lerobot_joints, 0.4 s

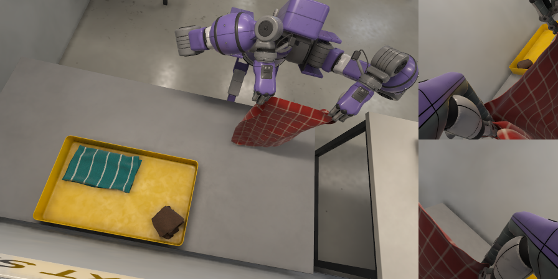R joints 153 35 -63 103 85 -101 55, 484 -75 1188, 13 4 -99, 96 23 14, 0, tips 14 36 124, 17 48 125, 6 45 63, -10 43 56. L joints 154 53 -65 104 98 -92 30, 478 167 1188, 13 -6 -99, -88 45 -15, 0, tips 16 -42 125, 16 -53 126, 7 -45 63, -10 -43 55. Torso joints 291. Base. Camera 939 -240 1882, -38 4 -93, -20 97 12
{"right_j1.pos": 153.5, "right_j2.pos": 35.4, "right_j3.pos": -63.5, "right_j4.pos": 103.3, "right_j5.pos": 85.4, "right_j6.pos": -100.8, "right_j7.pos": 55.2, "right_grip.pos": 0, "right_thumb_x.pos": 13.8, "right_thumb_y.pos": 35.6, "right_thumb_z.pos": 124.3, "right_index_x.pos": 17.2, "right_index_y.pos": 47.7, "right_index_z.pos": 124.5, "right_middle_x.pos": 6.4, "right_middle_y.pos": 44.9, "right_middle_z.pos": 62.8, "right_ring_x.pos": -9.9, "right_ring_y.pos": 43.4, "right_ring_z.pos": 55.6, "left_j1.pos": 154.0, "left_j2.pos": 53.2, "left_j3.pos": -65.0, "left_j4.pos": 103.6, "left_j5.pos": 97.9, "left_j6.pos": -91.7, "left_j7.pos": 30.0, "left_grip.pos": 0, "left_thumb_x.pos": 15.5, "left_thumb_y.pos": -42.1, "left_thumb_z.pos": 125.5, "left_index_x.pos": 16.3, "left_index_y.pos": -53.2, "left_index_z.pos": 126.1, "left_middle_x.pos": 6.6, "left_middle_y.pos": -45.1, "left_middle_z.pos": 62.7, "left_ring_x.pos": -9.9, "left_ring_y.pos": -42.9, "left_ring_z.pos": 55.5, "t1.pos": 290.9, "forward.pos": 0.0, "left.pos": 0.0, "turn_left.pos": 0.0}

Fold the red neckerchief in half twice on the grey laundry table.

{"right_j1.pos": 154.2, "right_j2.pos": 35.1, "right_j3.pos": -62.6, "right_j4.pos": 104.0, "right_j5.pos": 88.7, "right_j6.pos": -103.6, "right_j7.pos": 56.9, "right_grip.pos": 0, "right_thumb_x.pos": 18.2, "right_thumb_y.pos": 60.4, "right_thumb_z.pos": 114.5, "right_index_x.pos": 22.1, "right_index_y.pos": 24.0, "right_index_z.pos": 112.0, "right_middle_x.pos": 6.5, "right_middle_y.pos": 44.9, "right_middle_z.pos": 62.7, "right_ring_x.pos": -9.9, "right_ring_y.pos": 43.5, "right_ring_z.pos": 55.6, "left_j1.pos": 154.8, "left_j2.pos": 53.2, "left_j3.pos": -64.4, "left_j4.pos": 104.6, "left_j5.pos": 100.7, "left_j6.pos": -94.8, "left_j7.pos": 30.9, "left_grip.pos": 0, "left_thumb_x.pos": 18.0, "left_thumb_y.pos": -70.0, "left_thumb_z.pos": 113.4, "left_index_x.pos": 22.1, "left_index_y.pos": -23.6, "left_index_z.pos": 112.1, "left_middle_x.pos": 6.6, "left_middle_y.pos": -45.1, "left_middle_z.pos": 62.6, "left_ring_x.pos": -9.8, "left_ring_y.pos": -42.3, "left_ring_z.pos": 56.0, "t1.pos": 290.9, "forward.pos": 0.0, "left.pos": -0.2, "turn_left.pos": 0.0}
